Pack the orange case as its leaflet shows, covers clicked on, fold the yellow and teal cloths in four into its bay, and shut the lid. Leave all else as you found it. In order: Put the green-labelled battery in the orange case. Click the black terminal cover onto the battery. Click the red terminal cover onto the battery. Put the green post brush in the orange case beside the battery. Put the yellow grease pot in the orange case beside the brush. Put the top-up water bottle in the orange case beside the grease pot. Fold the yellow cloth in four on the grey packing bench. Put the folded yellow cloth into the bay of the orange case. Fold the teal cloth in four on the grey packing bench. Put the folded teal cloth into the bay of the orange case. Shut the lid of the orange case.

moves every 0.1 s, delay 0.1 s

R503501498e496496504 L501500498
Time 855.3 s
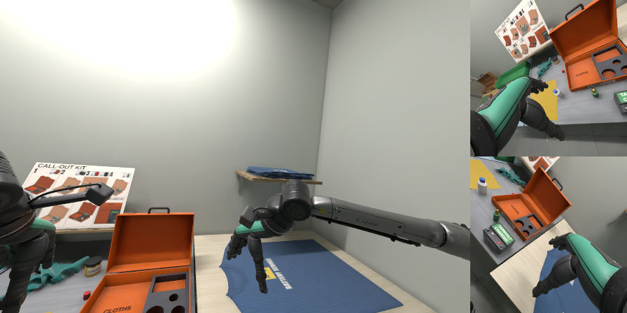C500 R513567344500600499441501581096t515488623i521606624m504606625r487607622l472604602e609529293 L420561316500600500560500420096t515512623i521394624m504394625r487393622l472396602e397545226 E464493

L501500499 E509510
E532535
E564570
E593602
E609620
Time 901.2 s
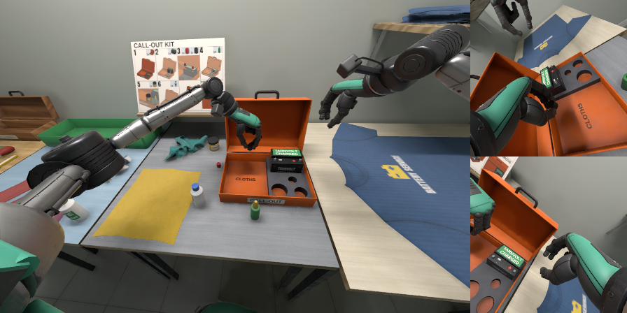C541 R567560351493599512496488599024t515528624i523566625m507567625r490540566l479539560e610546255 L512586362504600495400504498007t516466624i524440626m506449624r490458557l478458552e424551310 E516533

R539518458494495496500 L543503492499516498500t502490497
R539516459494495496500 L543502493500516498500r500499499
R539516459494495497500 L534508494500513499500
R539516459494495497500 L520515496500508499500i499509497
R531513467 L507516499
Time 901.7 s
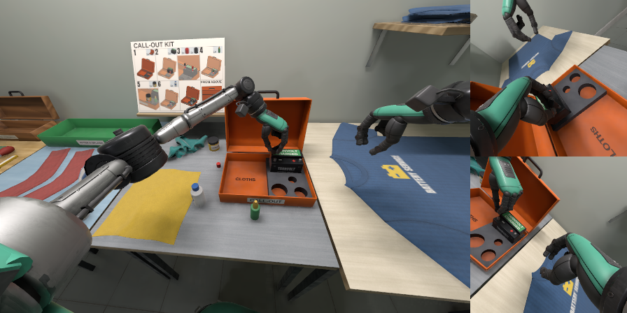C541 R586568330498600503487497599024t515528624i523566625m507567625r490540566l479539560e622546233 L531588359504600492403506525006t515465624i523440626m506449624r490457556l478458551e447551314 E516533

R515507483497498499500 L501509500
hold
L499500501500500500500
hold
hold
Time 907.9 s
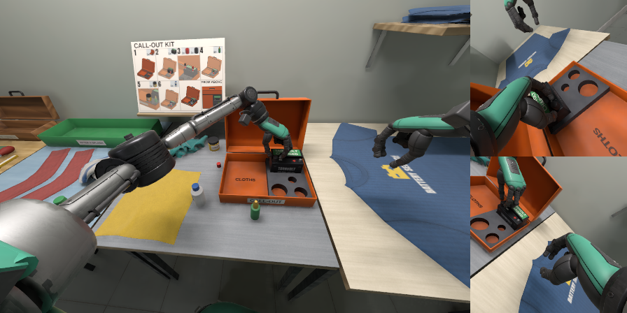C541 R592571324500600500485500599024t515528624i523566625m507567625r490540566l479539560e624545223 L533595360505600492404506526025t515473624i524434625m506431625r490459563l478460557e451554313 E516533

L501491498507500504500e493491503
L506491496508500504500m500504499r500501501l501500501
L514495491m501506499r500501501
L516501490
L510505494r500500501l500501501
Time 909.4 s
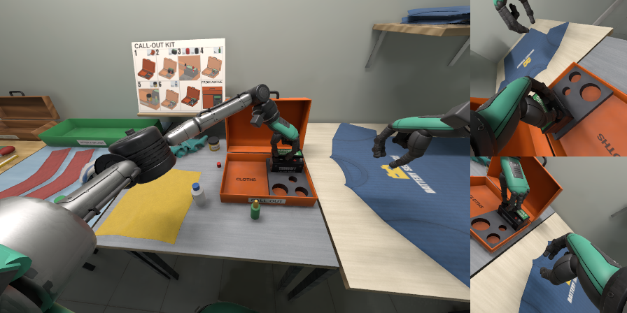C541 R592571324500600500485500599024t515528624i523566625m507567625r490540566l479539560e624545224 L538593357499600501403499526021t514471624i524435625m506434626r490460566l478461560e452552314 E516533

L495497502t502501501
L486498503
L483502504t500501500
L489510502t499501499
L496512501
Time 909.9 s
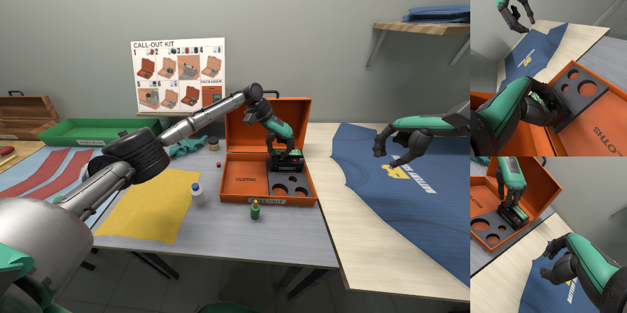C541 R592570324500600500485500599024t515528624i523566625m507567625r490540566l479539560e624545223 L534592358500600500403500526022t516471625i524435625m506434626r490460566l478461560e448552314 E516533

L500508500
hold
hold
hold
Lt500497500i500502500m500503500
Lt500495500i500505500m500506500
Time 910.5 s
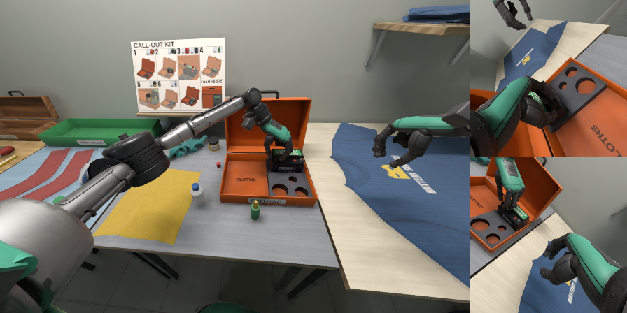C541 R592571324500600500485500599024t515528624i523566625m507567625r490540566l479539560e624545223 L533595358500600500403500526022t515472624i524435625m506435626r490460566l478461560e448554313 E516533

hold
Lt500496500i500505500m500506500
Lt500496500i500499500m500506500
Lt500496500m500501499
Lt500498499i500503499m500503498
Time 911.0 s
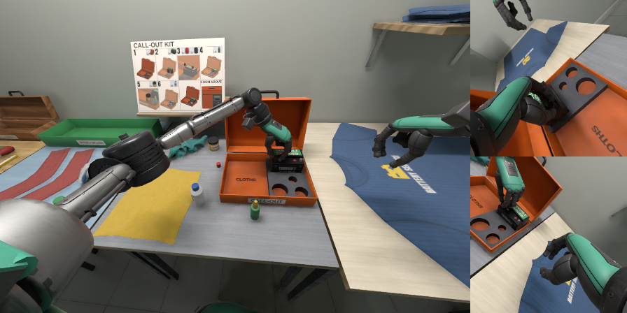C541 R592571324500600500485500599024t515528624i523566625m507567625r490540566l479539560e624545223 L533595358500600500403500526012t515467625i524438626m506441627r490460566l478461560e448554313 E516533

Lt501493498i499507499m500505497r500500498l501499498
Lm500506498r500500497
Lt501492497i499506498m499507497l501499497
Lt501491497i499506498r500500497
Lt501489496i499506498m499507497r500500497l500500498
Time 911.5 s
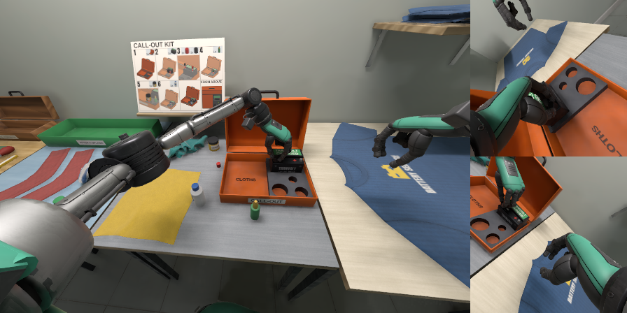C541 R592571324500600500485500599024t515528624i523566625m507567625r490540566l479539560e624545223 L533595358500600500403500526010t515465624i524440626m506442626r490460563l479460557e448554313 E516533

Lt501488496i499507498m500507497l500500498
L499498500t501492498i499505498m500505498r500500497l500500498
L500497500i499506498l500499498
Lt501491497m500506497r500499497l500499498
Lt501489496i498507498m500507497r500499497l500499498
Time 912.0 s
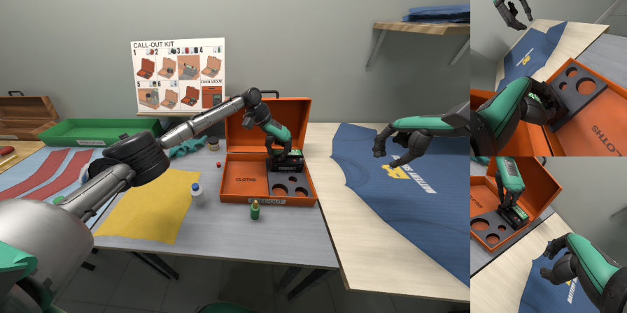C541 R592571324500600500485500599024t515528624i523566625m507567625r490540566l479539560e624545223 L533595358500600500403500526010t515465624i524440625m506442625r490460559l479460554e448554313 E516533

Lt501487496i498508498l500499498
Lt501488496r500499498l500499498
Li499508497
Lr499499499
hold
Lt501494498i499504499m500503499r500499500
L499497499t499500500i499500500m500499500r501500500
Lt500501500i500499500
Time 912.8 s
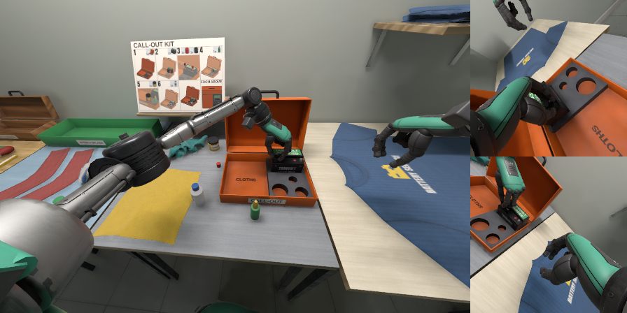C541 R592571324500600500485500599024t515528624i523566625m507567625r490540566l479539560e624545223 L533595358500600500403500526010t515465624i524440626m506442626r490458556l478458551e448554313 E516533

Lt500502500i500498500m500499500
Lt500502500i500498500m500498500
Lt500503500i500497500m500497500
Lt500508500i500493500m500490499r499500503l500501503
Lt500511500i500491499m500488499r499501504
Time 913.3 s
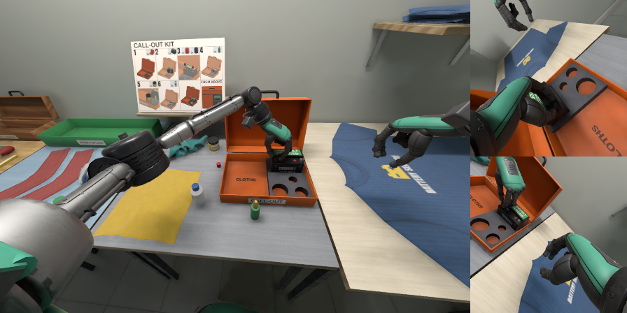C541 R592571324500600500485500599024t515528624i523566625m507567625r490540566l479539560e624545223 L533594358500600500403500526016t515468624i524436626m506438626r491458556l478458551e448554313 E516533

Li500493500m500491500r500503505l501502506
Lr500501506l500501503
Ll500500503
Lr500499503l500500502
Lr500500502
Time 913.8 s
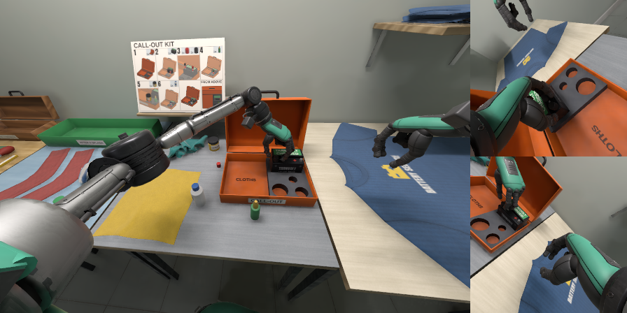C541 R592571324500600500485500599024t515528624i523566625m507567625r490540566l479539560e624545223 L533595358500600500403500526036t515478624i524428626m507428626r490460564l478460557e448554313 E516533

hold
L496491499500498500500l500500501e493493502
L489476498500495500500r500500501
L475472497501489500500
L457486493500482500500l501501501
L444500492500476500500
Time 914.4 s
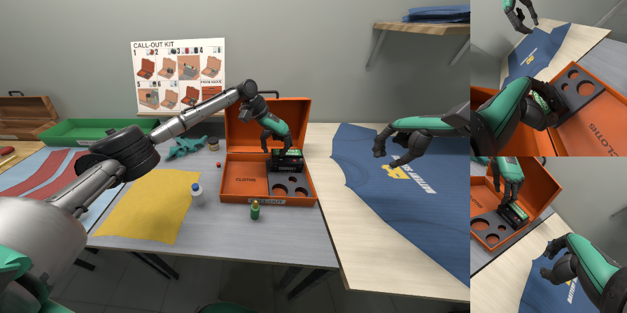C541 R592571324500600500485500599024t515528624i523566625m507567625r490540566l479539560e624545223 L530589357500600500402500522036t515479624i524428626m506428626r490460566l478460559e441551313 E516533

L439506492499474500500
L444506495499473500500
L453506499499471500500e451494476
L461507503500470500500e461491478
L464508506500469500500
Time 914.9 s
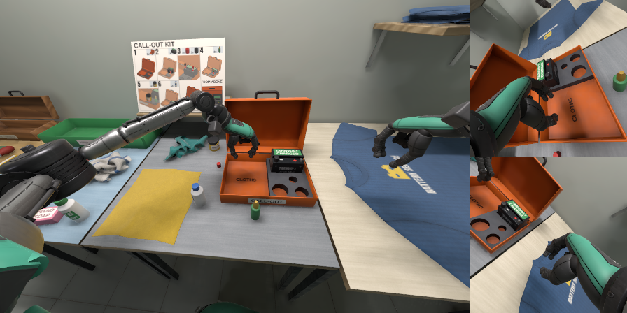C541 R592571324500600500485500599024t515528624i523566625m507567625r490540566l479539560e624545223 L501589355500600500404500474036t515479624i524428626m506428626r490460566l479461560e409551303 E516533

L464508508499468500500
L464508509499468500500
L465508509499468500500
L465508509500468501500
L469508512500468501500
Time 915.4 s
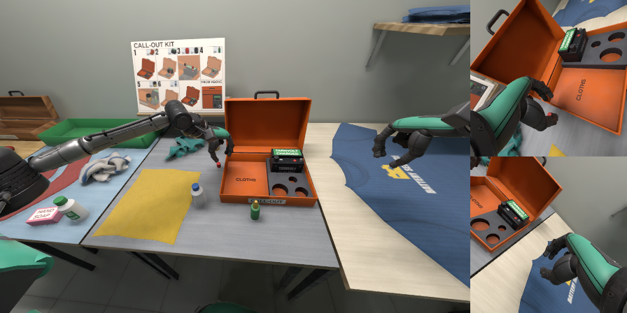C541 R592571324500600500485500599024t515528624i523566625m507567625r490540566l479539560e624545223 L483594358501600500432500427036t515479624i524428626m506428626r490460566l479461560e396549294 E516533

L474508515500468500500
L488510522500468500500
L505512531500468500500
L514518529499475500500e533513526
L512525518500487500500
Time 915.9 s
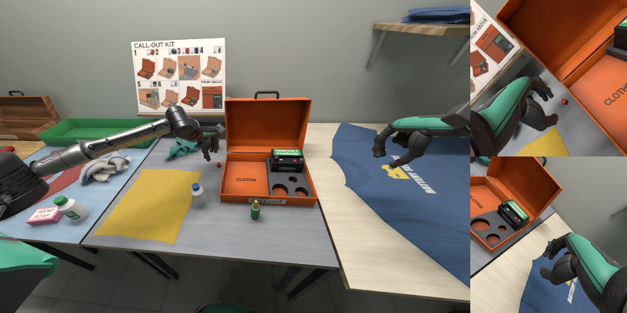C541 R592571324500600500485500599024t515528624i523566625m507567625r490540566l479539560e624545223 L474598368500600500481500402036t515479624i524428626m506428626r490460566l479461560e398551295 E516533

L505524507
L501514501
hold
L501500499500500500500
hold
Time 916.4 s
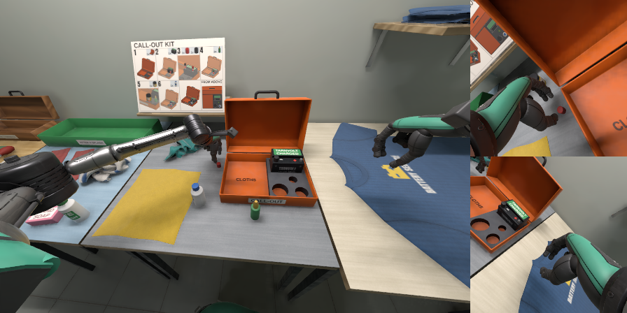C541 R592570324500600500485500599024t515528624i523566625m507567625r490540566l479539560e624545223 L476607373500600500492500400036t515479624i524428626m506428626r490460566l479461560e404555299 E516533

L501501499t500498501i500504500m500503500
L502508497t501499500i499502499m500502499
L503516494500500501500t501493499i499504499m500504499r500500498l500500499
L503521495t500499500i500501500m500501500r499500500l500499500
L502520498t500495499i500503500m500502500r500500499l500500499
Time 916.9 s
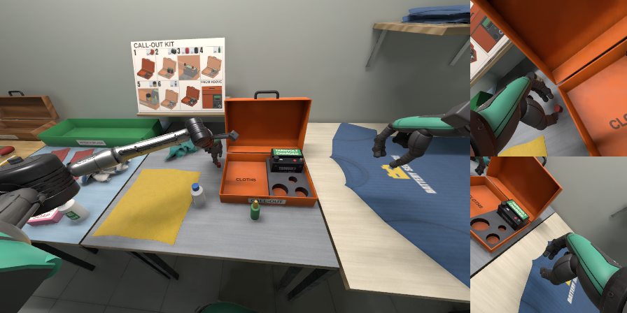C541 R592571324500600500485500599024t515528624i523566625m507567625r490540566l479539560e624545223 L477610372500600500492500400031t515477624i523431625m506430625r490460566l479461559e405556299 E516533

L500514500t500501501i500500501r500500501l500500501
Lt500497500i500501500m500502500l500501500
Lt500501500i500499500m500500501l500500501
hold
Lt500501500m500499500
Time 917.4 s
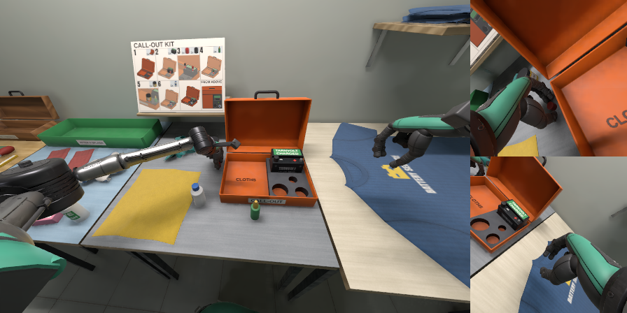C541 R592571324500600500485500599024t515528624i523566625m507567625r490540566l479539560e624545223 L478616371499600500492500400027t515474624i524432625m506432626r490460566l478461560e405558299 E516533

Lt500496500i500505500m500506499
Lt500496500i500505500
Lm500505500
Lt500497500i500505500m500504500
Lt500497500i500505500m500504500
Li500505500m500505500
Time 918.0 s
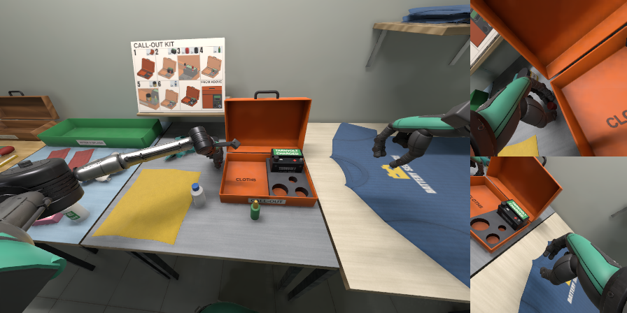C541 R592571324500600500485500599024t515528624i523566625m507567625r490540566l479539560e624545223 L477616371499600500493500400018t515470624i524437625m506438625r490460566l478461560e405558299 E516533

Lt500497500i500505500m500505500
Lt500501500i500501500m500502500
Lt500496499i500501499m500501499r500500499l500500499
Lt501491497i499503498m500502498r500500497l501500497
Lt501489497m499503498
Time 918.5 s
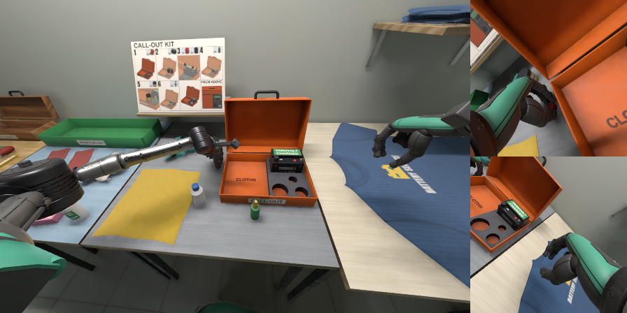C541 R592571324500600500485500599024t515528624i523566625m507567625r490540566l479539560e624545223 L477615371499600500493500400013t515470624i524442626m507442625r490460566l478461560e405558299 E516533

Li499504499r500500497l501499497
Li499505499m500504499r500500497l501500497
Lt500492498r500500497l501500498
Lm500504498r500500497l500500498
hold
